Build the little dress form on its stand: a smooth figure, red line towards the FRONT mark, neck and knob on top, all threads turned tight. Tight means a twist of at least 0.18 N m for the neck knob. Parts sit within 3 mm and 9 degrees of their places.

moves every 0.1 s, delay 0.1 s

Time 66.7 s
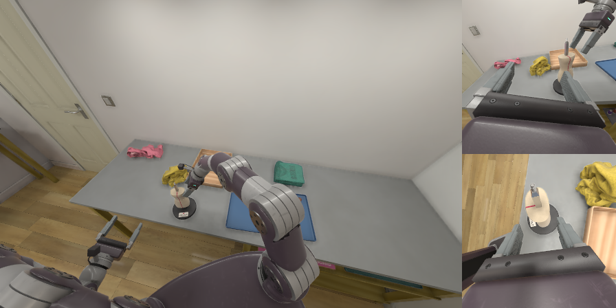C544 R443680365445583496492500600070e504593321 L393666320513508599592535485094e377595263 E482543

R556510491500511489500
R556515489499513489500
R554515488499512490500
R546513490499510493500
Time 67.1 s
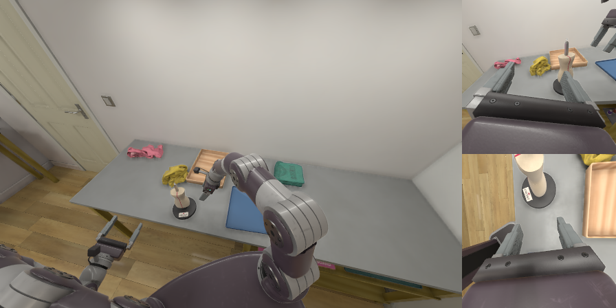C544 R466685362456590503508500600070e513585316 L393667320513508599593535485094e377595264 E482543

R536510492499508495503
R524507495500505496500
R516504497500503497500
R516505495499503498500
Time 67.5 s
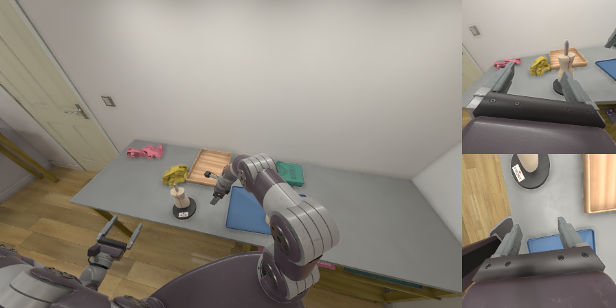C544 R478689359463592507518500598073e518583313 L393666320513508599592535485094e377595264 E482543

R522506495499505498500
R534509493500508497500
R543511490500510497500
R542511490500509498500
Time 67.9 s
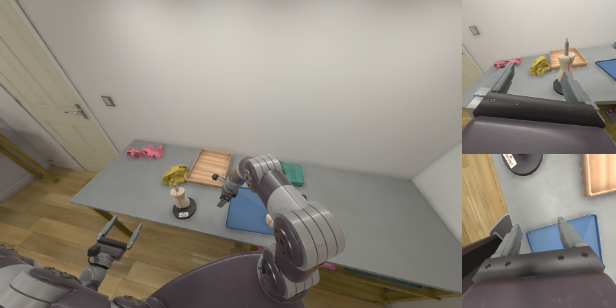C544 R490692357466594509527500596073e522582312 L393667320513508599593535485094e377595263 E482543

R535510492499508498500
R524507494499506499500
R516504496500504499500
R515504497500503499500
